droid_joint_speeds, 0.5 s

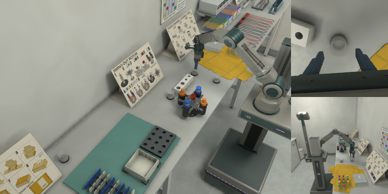R joints 87 49 -29 83 26 54 -59, -97 -577 890, -1 -1 -100, -90 -43 1, 71. Torso joints 513. Base. Camera 1440 39 2083, -59 -42 -69, -57 82 -1

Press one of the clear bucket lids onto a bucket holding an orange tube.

[0.03, 0.12, 0.06, 0.02, 0.05, -0.14, -0.03, 0.35, 0.000, 0.000, 0.000, 0.000]
